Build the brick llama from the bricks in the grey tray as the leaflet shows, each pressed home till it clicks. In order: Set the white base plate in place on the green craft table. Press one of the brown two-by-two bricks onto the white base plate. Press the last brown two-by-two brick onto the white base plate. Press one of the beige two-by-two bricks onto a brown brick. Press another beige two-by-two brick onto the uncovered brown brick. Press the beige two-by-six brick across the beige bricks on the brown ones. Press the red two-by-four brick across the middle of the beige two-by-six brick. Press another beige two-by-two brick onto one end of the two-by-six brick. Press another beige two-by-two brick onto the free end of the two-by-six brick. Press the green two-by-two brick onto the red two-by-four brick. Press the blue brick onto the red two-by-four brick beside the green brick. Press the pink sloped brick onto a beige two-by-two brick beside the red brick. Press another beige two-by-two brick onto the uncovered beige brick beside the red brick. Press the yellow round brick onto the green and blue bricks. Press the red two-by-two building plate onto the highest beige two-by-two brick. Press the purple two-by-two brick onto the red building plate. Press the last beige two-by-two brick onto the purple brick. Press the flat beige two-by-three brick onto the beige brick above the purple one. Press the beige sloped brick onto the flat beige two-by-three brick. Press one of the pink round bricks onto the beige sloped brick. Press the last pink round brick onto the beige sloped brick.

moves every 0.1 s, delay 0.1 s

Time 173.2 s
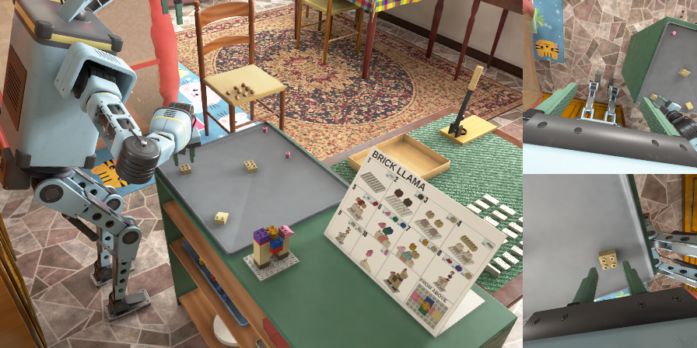C539 R437755575493598518406499465043e425687491 L424663667500600499554499416110e374643716

R501515500e501504501
R501513500e495516500
R500510500e495514500
R500506500
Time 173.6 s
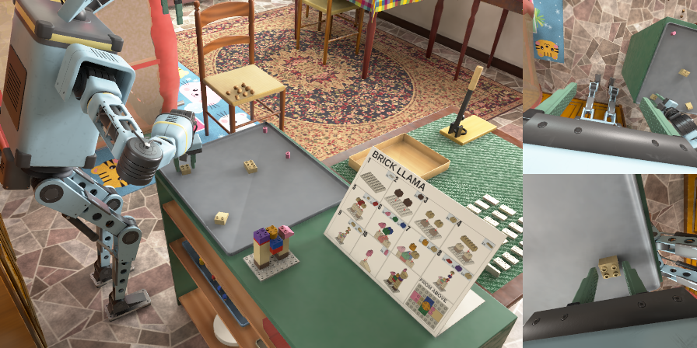C539 R437761575493598518406499465043e425689492 L424663668500600499554499416110e374643716

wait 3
R500500500500500500460
R500500500500500500460
R500500500500500500460
hold
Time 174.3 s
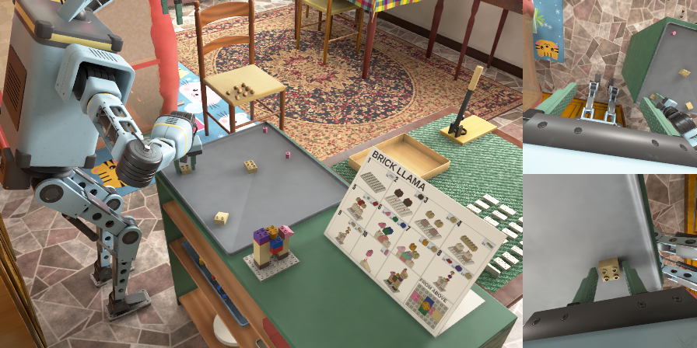C539 R437762575493598518406499465043e425691492 L424663667500600499554499416110e374643716

hold
R500500500500500500460
hold
hold
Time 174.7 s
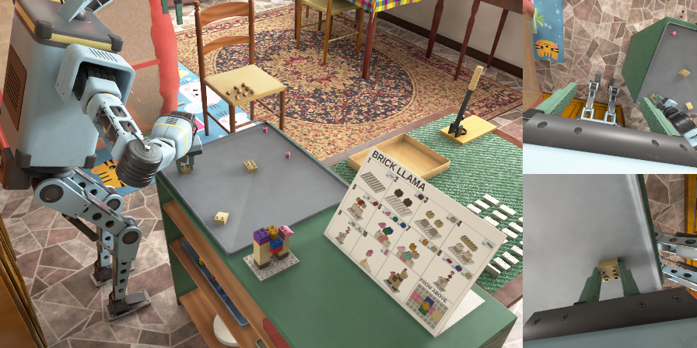C539 R437762575493598518406499465030e425691492 L424663668500600499554499416110e374643716

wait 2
R500489500
R501479499500501500500
R505477492500504500500e480514492
R510478484500507500500e467530490
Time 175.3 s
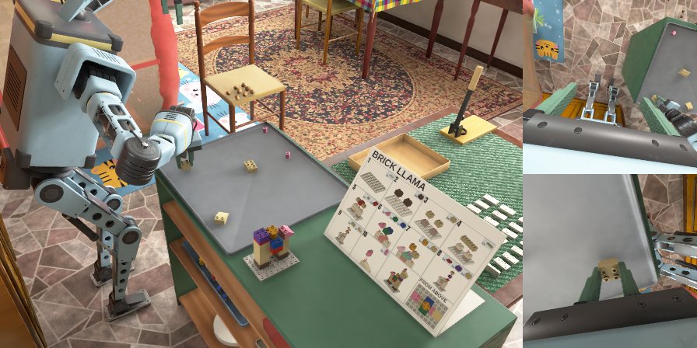C539 R438756575493598518406500466030e424689491 L424663668500600499554499416110e374643716

R514479477500509500500e466527491
R520482467500512500500e464521492
R526485459499515500500e465515492
R528487455499517500500e471508494
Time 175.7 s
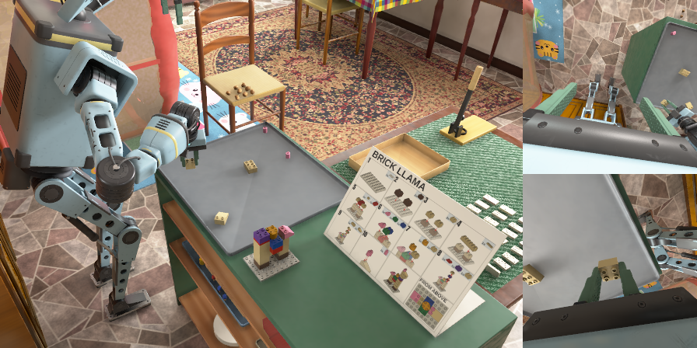C539 R446746560496598520401499485030e405702486 L424663668500600499554499416110e374643716

R528489455499517500500e478506496
R529489455499517500500e484506498
R529488456500516500500e490504499
R530488456500516499500e495500499
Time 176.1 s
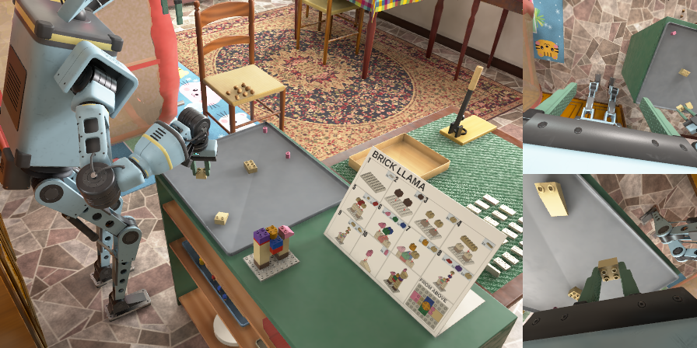C539 R459741541501598520401499510030e397704485 L424663668500600499554499416110e374643716

R529489456499517500500
R529488456499517500500
R529488456499517499500
R530488456499516499500
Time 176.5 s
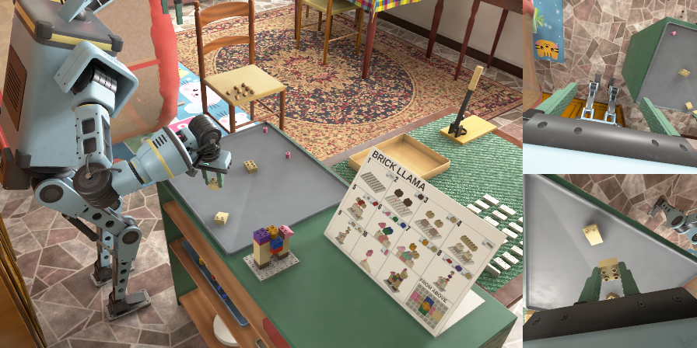C539 R471736521506598518406499535030e398704485 L424663668500600499554499416110e374643716

R529489456499516500500
R529488456500517500500
R530488456500517499500
R530488456499516499500e518483500
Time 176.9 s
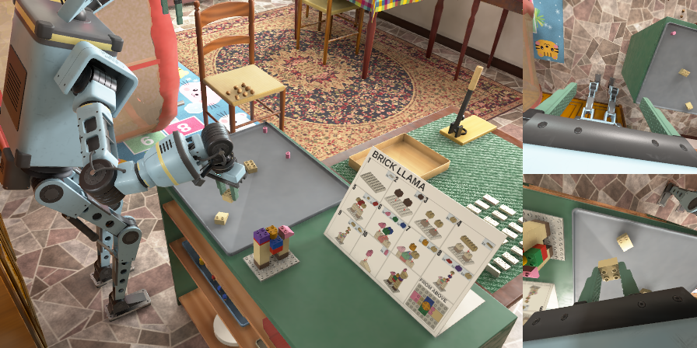C539 R483731501510598517418499557030e404700485 L424663668500600499554499416110e374643716

R529488456499516500500
R529489455499517500500
R529492456499517500500
R528494460499515500500
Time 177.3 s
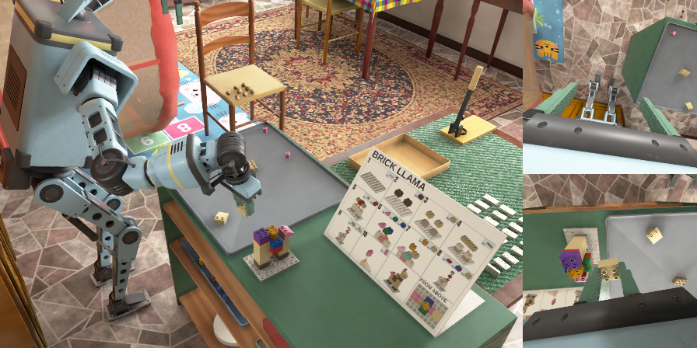C539 R495726482513598513435499576030e414691486 L424663668500600499554499416110e374643716

R524498466499512499500
R516504477499508499500
R509508487499505500500
R505506495
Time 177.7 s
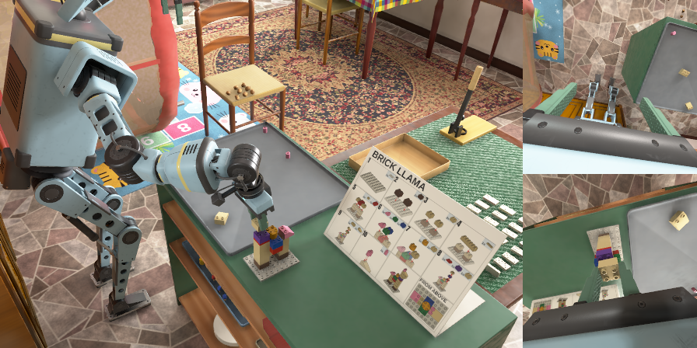C539 R502727471515598511445499583030e420686488 L424663668500600499554499416110e374643716

hold
R500500500499500499500
hold
hold
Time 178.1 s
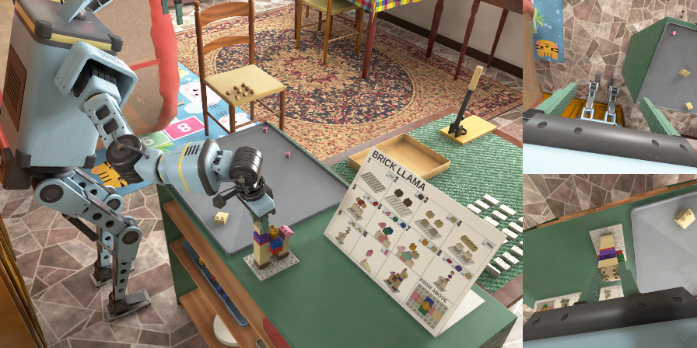C539 R502728470516598510446500584030e421686488 L424663668500600499554499416110e374643716

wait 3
R500503500
R500505500500500501500
R500505500
R500504500
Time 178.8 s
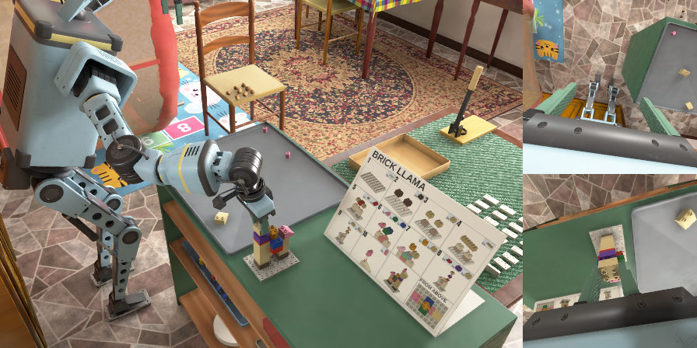C539 R502729470515598510446500584030e421685489 L424663667500600499554499416110e374643716

R500504500
R500505500
R501509501
R501515501
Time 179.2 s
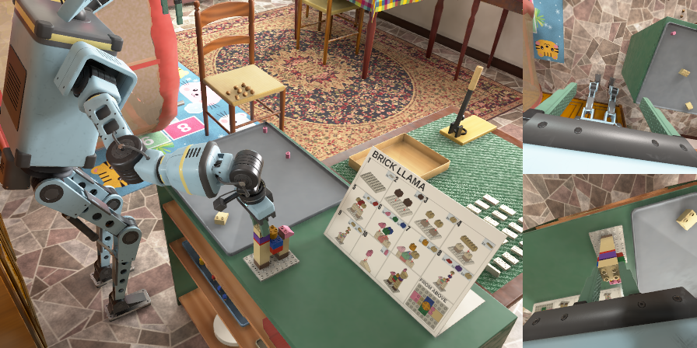C539 R502731470515598510446500584030e421686489 L424663668500600499554499416110e374643716

R501514500
hold
hold
hold
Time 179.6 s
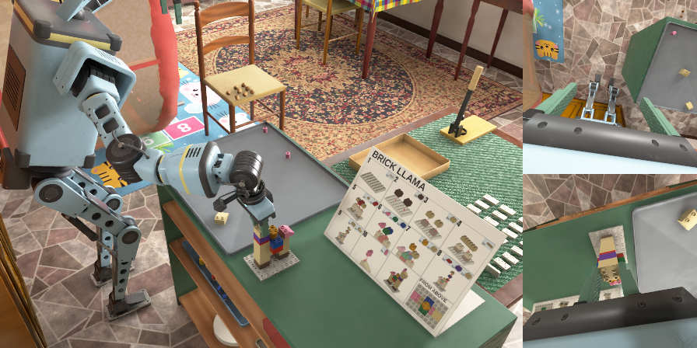C539 R502731470516598509446501584030e421686489 L423663668500600499554499416110e374643716

R500507499
R500501499501500500513
R500499499
hold
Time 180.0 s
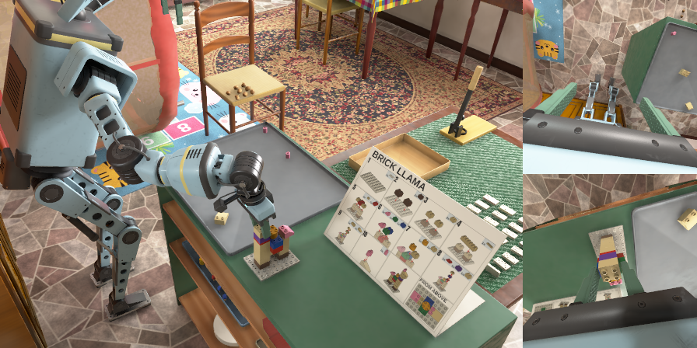C539 R503731470515598510446500584043e421686489 L424663667500600500554500416110e374643716

hold
R499498501
R500490501
R500481503500499500500
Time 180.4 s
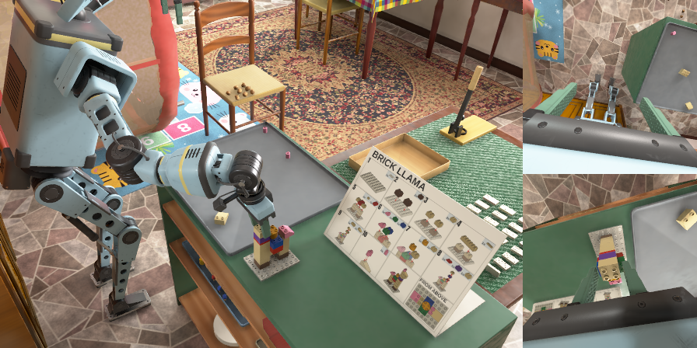C539 R502729470516598510446500584043e421686489 L424663667500600499554499416110e374643716

R498480518499493501500
R496485535498487502500e496499498
R494496545498484502500e495502497
R494505550499482502500e495503498
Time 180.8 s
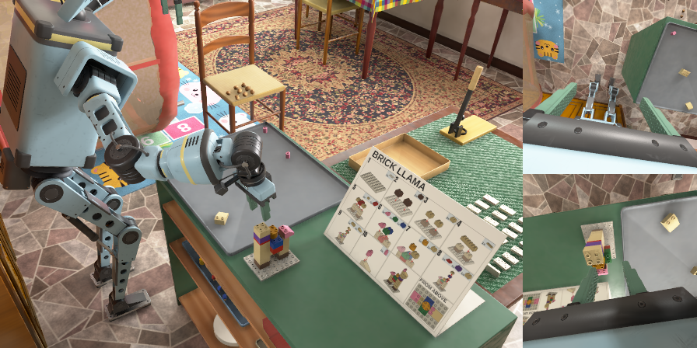C539 R501723484512599510433501574043e420686488 L424663668500600499554499416110e374643716

R494511552499482502500
R494514552499482502500
R494516552499481502500
R495515552498481501500
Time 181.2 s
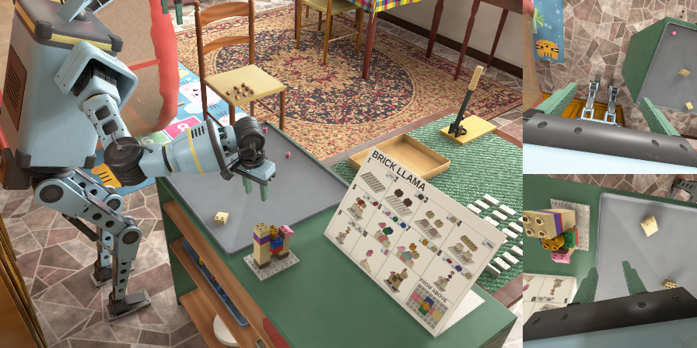C539 R499728503507599510417500556043e420687488 L424663667500600500554499416110e374643716

R495515552498482501500
R495516552499482501500
R495516551499482501500
R494516551498482501500
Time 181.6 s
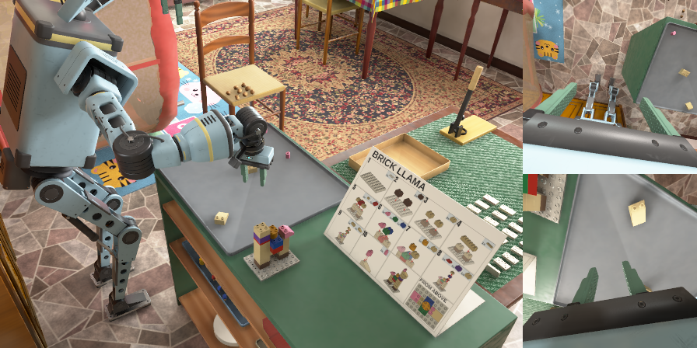C539 R497735526503600509405500530043e424683490 L424663668500600500554499416110e374643716

R494515551498481501500
R495515551498481500500
R496515552498482500500
R495516552499482500500e531475531
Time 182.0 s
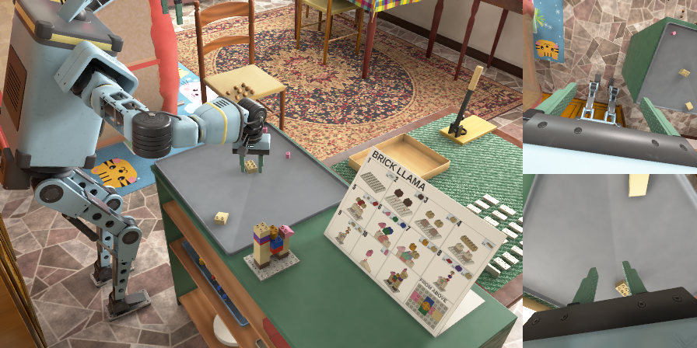C539 R495742551500600504400500499043e438669500 L424663667500600500554500416110e374643716

R495516551499482500500e531481535
R495516550498482500500e530485539
R496515547498483499500
R496517540499485500500
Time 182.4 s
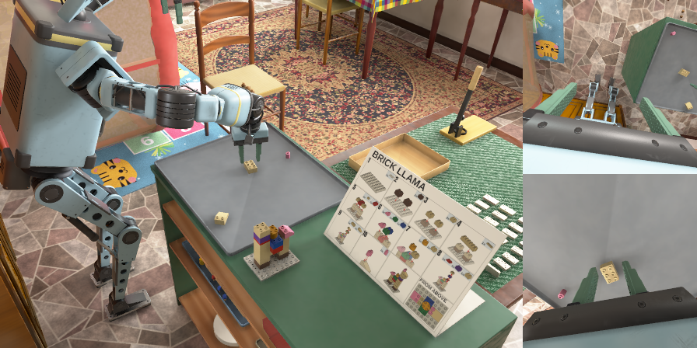C539 R493749573499600500404499473043e451661517 L424663667500600500554500416110e374643716

R498515528500490500500
R499513516500494499500
R499508506
R500503501
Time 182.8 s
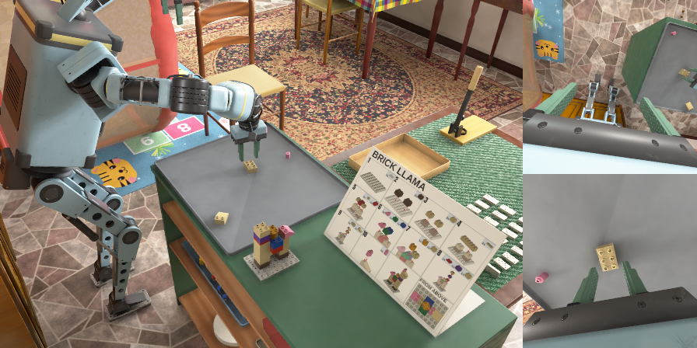C539 R492755581500600500407499462043e456661525 L424663668500600500554499416110e374643716

hold
hold
R501503499
R502507497
R502510497
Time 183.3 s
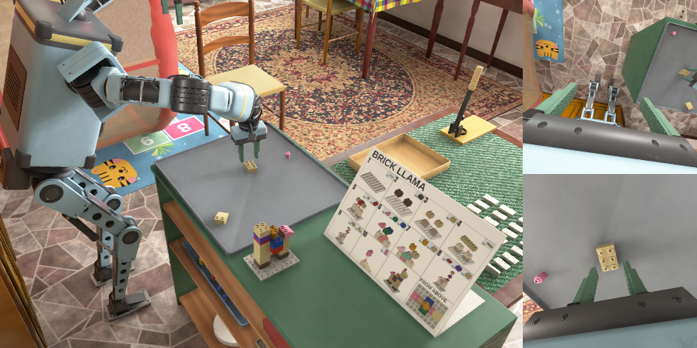C539 R492756581500600500407500462043e456662525 L424663668500600499554499416110e374643716

R501511499
R500511500
R500510500
R500506500
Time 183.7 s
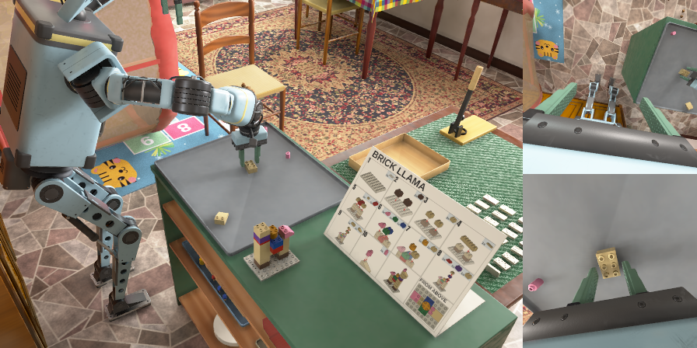C539 R493760580500600500407500462043e457663527 L424663668500600499554499416110e374643716

R500504500
hold
hold
R500500500500500500460
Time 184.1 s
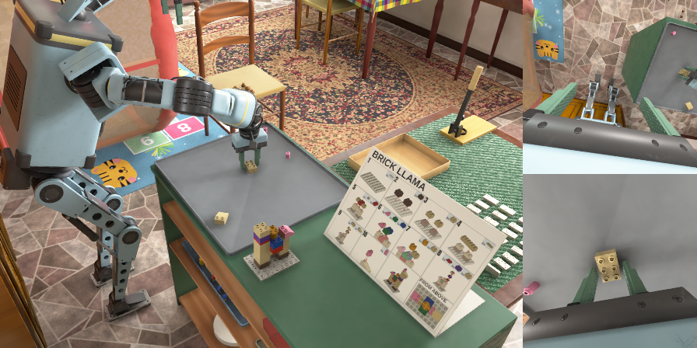C539 R493762580500600500407500462043e457664527 L424663668500600499554499416110e374643716

R500500500500500500460
R500500500500500500464
hold
hold
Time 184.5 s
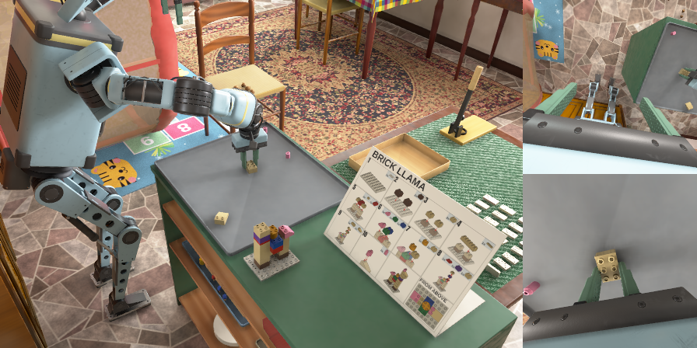C539 R493762580500600500407500462030e457664527 L424663668500600499554499416110e374643716

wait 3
R500489500
R500478498500501500500
R502472486500506500500
R503471471499512500500
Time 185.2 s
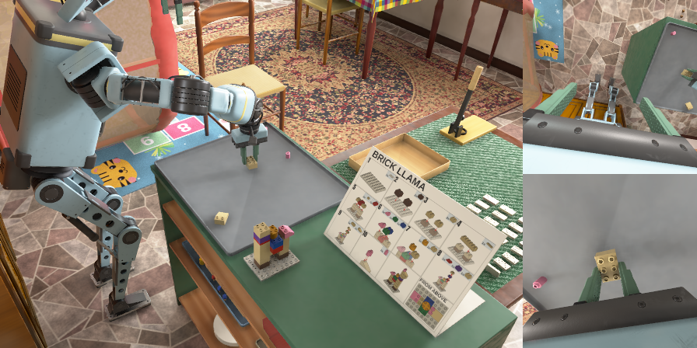C539 R493756579500600500407500464030e456662525 L424663668500600499554499416110e374643716

R504475459500516500500
R505480452500518500500
R505484449499518500500
R506484449499518500500
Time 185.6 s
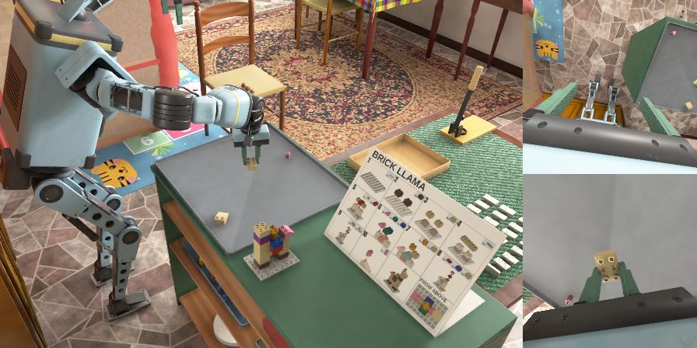C539 R495745561500600500401500488030e447662510 L424663667500600499554499416110e374643716

R506484448499519500500
R506484448500519500500
R505484448500518500500
R505484448499518500500
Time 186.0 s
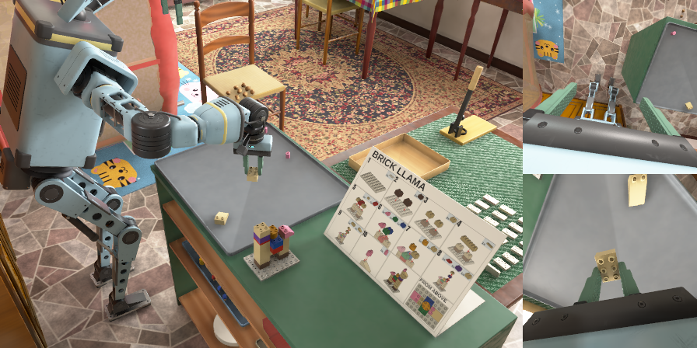C539 R497738538500600501401500516030e434672496 L424663668500600499554499416110e374643716

R506484448499519500500e484517489
R506484448499519500500
R506484447499518500500
R506484448499518500500
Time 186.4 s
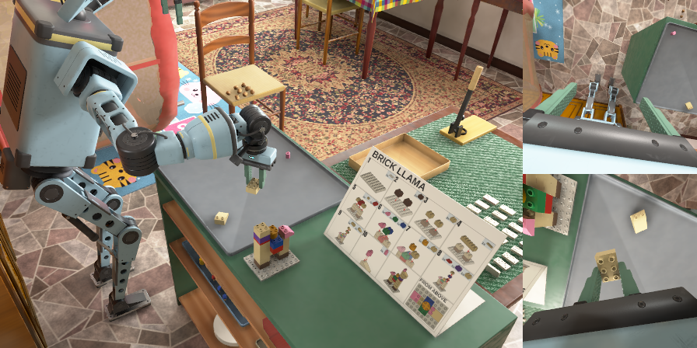C539 R498732516500600501410499543030e426681491 L424663668500600499554499416110e374643716

R506484449499519500500
R507483449499519500500
R506485448499518500500
R506486449499518500500
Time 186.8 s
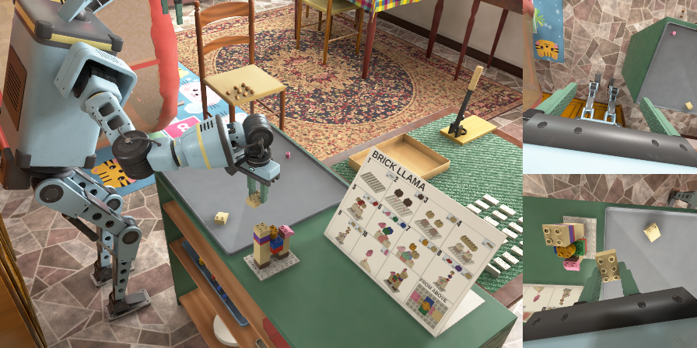C539 R500725493499600501425499567030e424683490 L424663668500600499554499416110e374643716

R506490452499517500500
R507493458499514500500
R505501470499510499500
R504506482499506499500
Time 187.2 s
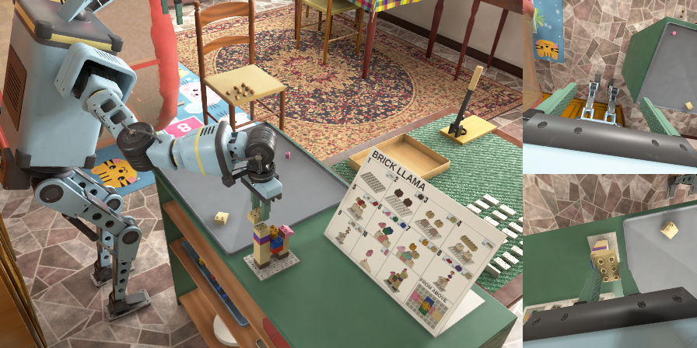C539 R502722474499600501443499582030e428678492 L424663667500600499554499416110e374643716

R502505491
hold
hold
hold
hold
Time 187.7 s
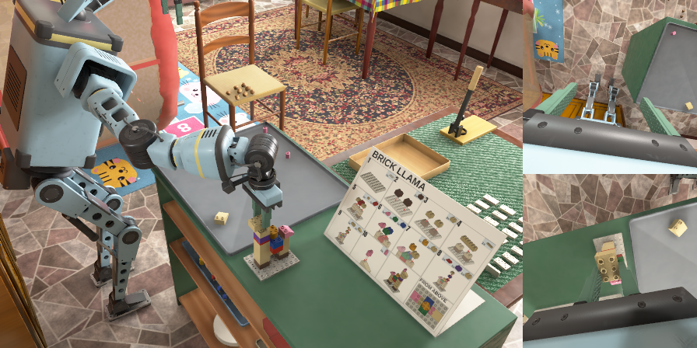C539 R503723470500600500446500584030e429677493 L424663668500600499554499416110e374643716

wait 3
R500503500500501500500
R500505500
R500506500
R500505500
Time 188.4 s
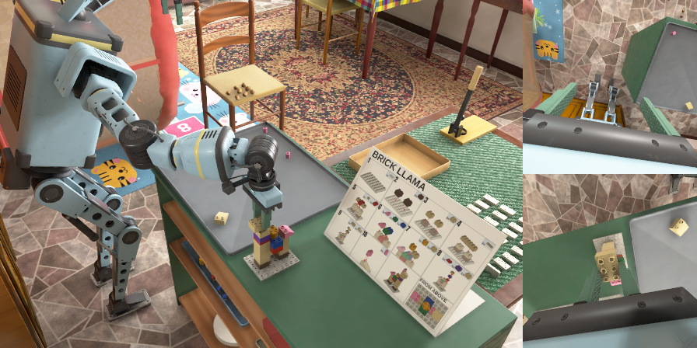C539 R503725470500600500447500585030e429677493 L424663668500600499554499416110e374643716

R500504500
R500504500
R500510500
R500516500
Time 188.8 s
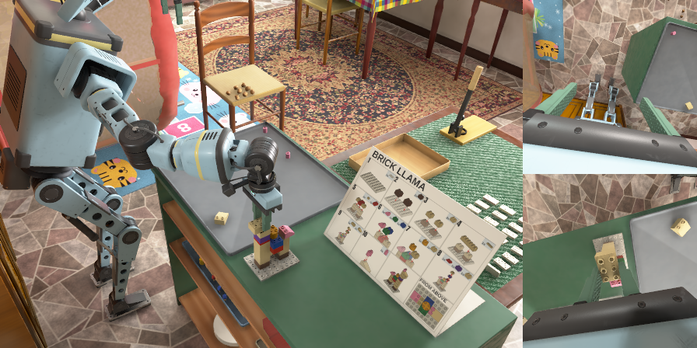C539 R503726470500600500447500585030e429677492 L424663668500600499554499416110e374643716

R500514500
R500515499
R500515499
hold
R500514499
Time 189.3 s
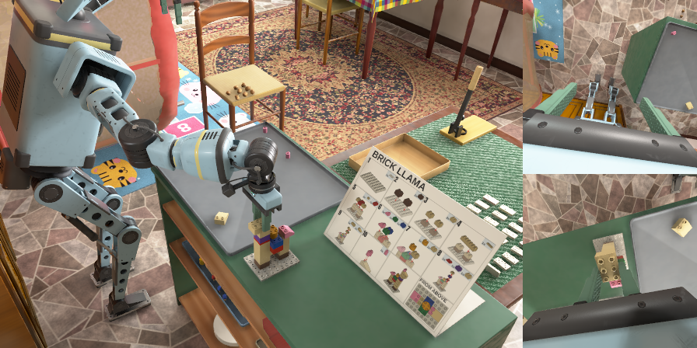C539 R502727470500600499447501585030e429677493 L423663668500600499554499416110e374643716

R500507499
R500501499500500500513
R500500500
hold
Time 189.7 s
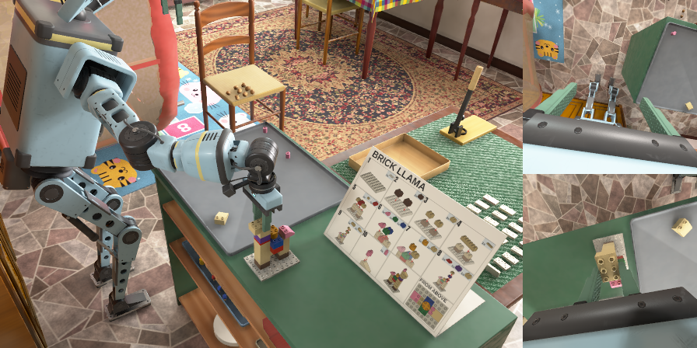C539 R503727470500600499446501584037e429678492 L424663668500600499554499416110e374643716

hold
R500497500
R500490500
R498482502501499500500
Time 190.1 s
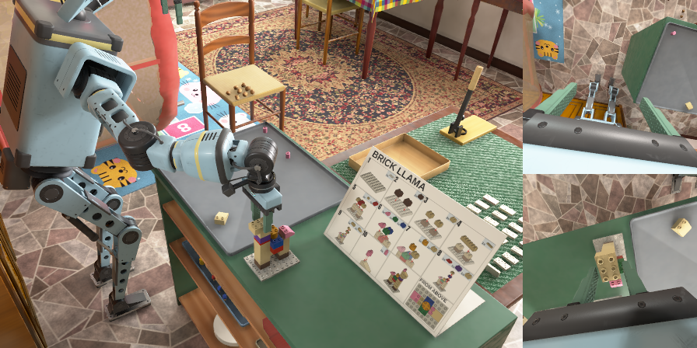C539 R502725470500600499447500585043e429678492 L424663667500600500554499416110e374643716

R490482513500493500500
R481489525500488500500e480520489
R475502532500485500500
R472516534499483501500
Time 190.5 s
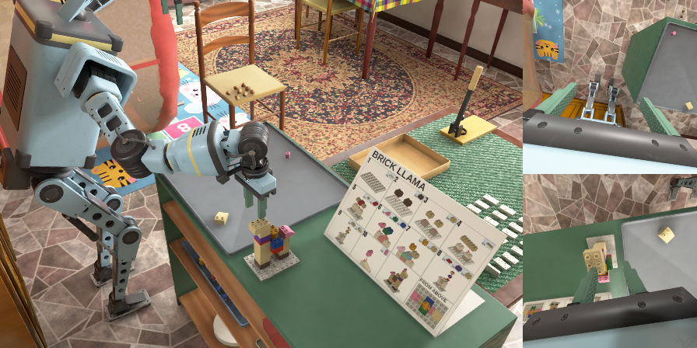C539 R496720480500600500434500575043e421685489 L424663668500600499554499416110e374643716

R474526535500482501500
R475531534500482501500e475519493
R476533533501482500500e475513493
R475533533501483501500e477513495
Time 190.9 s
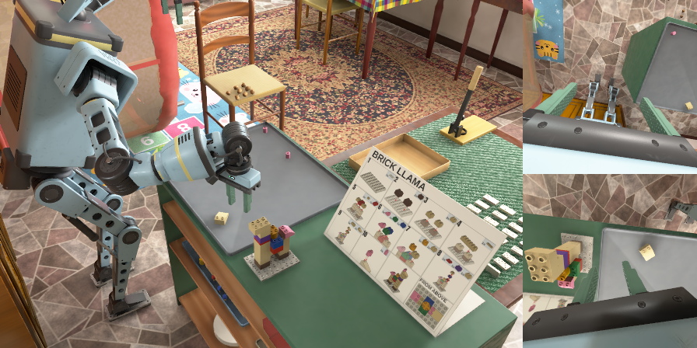C539 R486731493500600499418501557043e413694486 L424663667500600499554499416110e374643716

R475534533501483501500e480514497
R477533532500483500500
R479531529500484500500
R482528525501486501500
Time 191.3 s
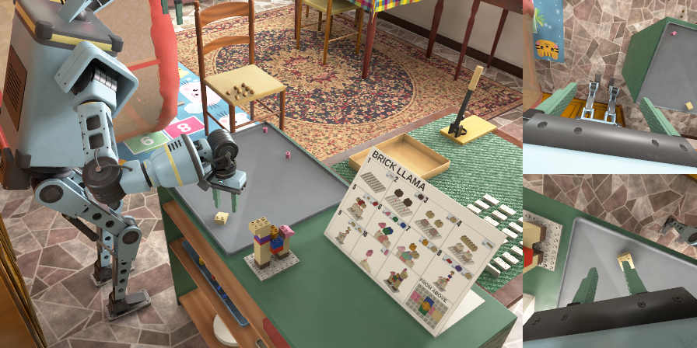C539 R476745507500600499406501535043e404699485 L424663668500600499554499416110e374643716

R488523516501490501500
R494518508501494500500
R497510503
R499503501
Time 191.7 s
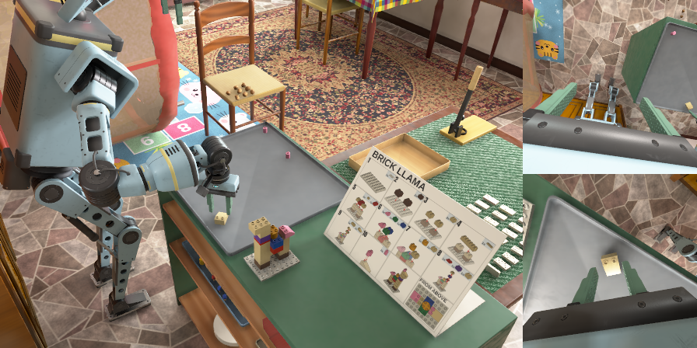C539 R471755514499600500402499522043e400702485 L424663668500600499554499416110e374643716

R500500500500500500500
hold
R501501500
R501507501
R501513502
R500516501499499500500
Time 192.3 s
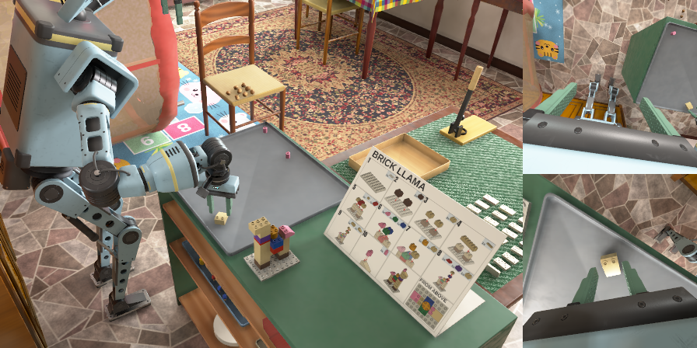C539 R471756514499600500402499522043e400703485 L424663668500600499554499416110e374643716

R500514500
R500509500500500500500
R500505500
hold
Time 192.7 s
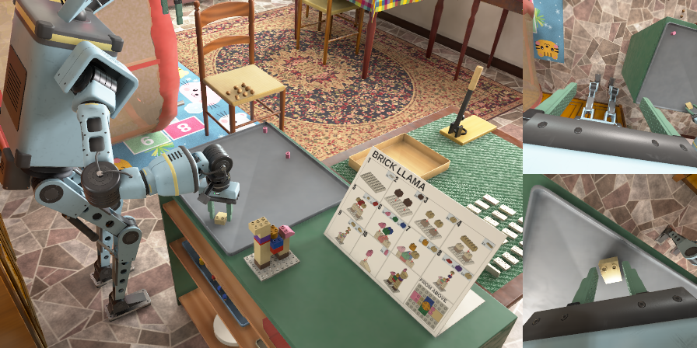C539 R471762514499600499402499521043e400704486 L424663668500600499554499416110e374643716

R500501500
R500501500500500500460
R500500500500500500460
R500500500500500500463
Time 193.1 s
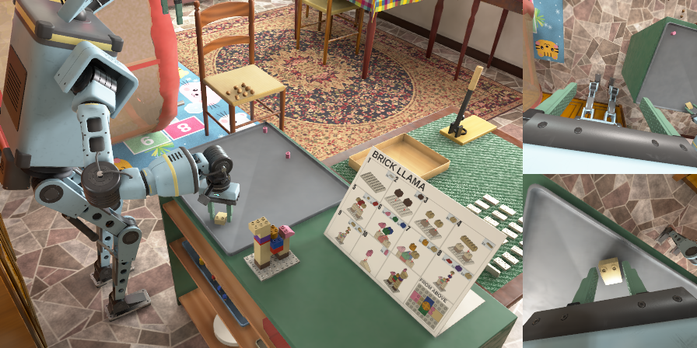C539 R471762514499600499402499521031e400704486 L424663668500600499554499416110e374643716

hold
hold
hold
R500489500
R500479499500499500500e499493497
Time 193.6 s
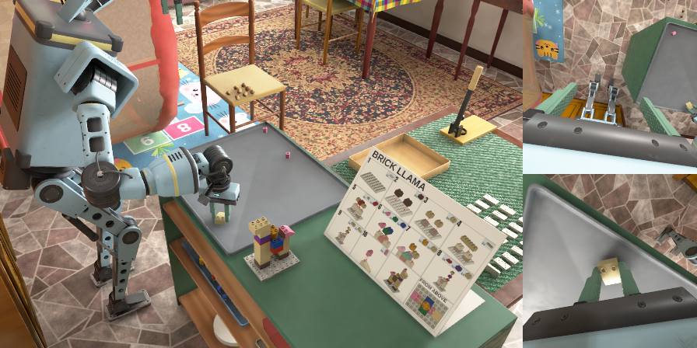C539 R471762514499600499402499521030e400703485 L424663668500600499554499416110e374643716

R502477497500493500500
R504479495500486500500
R505482493500483500500
R506484491500482500500
